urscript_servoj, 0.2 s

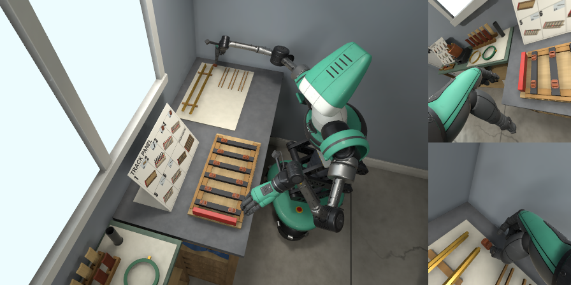R joints 89 77 -62 64 44 -84 86, 520 -725 884, 17 -5 -98, -14 -99 3, 16, tips 16 25 124, 15 69 125, 6 43 74, -10 40 66, -21 40 59. L joints 65 56 -2 111 56 -113 25, 515 386 1026, 1 -1 -100, -99 -17 -1, 96, tips 15 12 123, 21 -106 124, 4 -106 125, -13 -107 122, -28 -104 102. Torso joints 135. Base. Camera 743 841 2046, -8 -60 -80, -99 13 0
servoj([1.5503, 1.3479, -1.0826, 1.1229, 0.7730, -1.4724, 1.4980]) # right
rq_move(213) # right
set_thumb([0.016, 0.025, 0.124]) # right
set_index([0.015, 0.069, 0.125]) # right
set_middle([0.006, 0.043, 0.074]) # right
set_ring([-0.010, 0.040, 0.066]) # right
set_little([-0.021, 0.040, 0.059]) # right
servoj([1.1307, 0.9776, -0.0268, 1.9343, 0.9696, -1.9735, 0.4417]) # left
rq_move(0) # left
set_thumb([0.015, 0.012, 0.123]) # left
set_index([0.021, -0.106, 0.124]) # left
set_middle([0.004, -0.106, 0.125]) # left
set_ring([-0.013, -0.107, 0.122]) # left
set_little([-0.028, -0.104, 0.102]) # left
set_torso([0.135])
set_base([0.000, 0.000, 0.0000])

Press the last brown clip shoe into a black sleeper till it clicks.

servoj([1.5352, 1.3332, -1.0868, 1.0902, 0.7640, -1.4428, 1.5079]) # right
rq_move(212) # right
set_thumb([0.015, 0.025, 0.124]) # right
set_index([0.015, 0.068, 0.125]) # right
set_ring([-0.010, 0.040, 0.065]) # right
set_little([-0.022, 0.039, 0.059]) # right
set_base([0.000, 0.000, 0.0001])
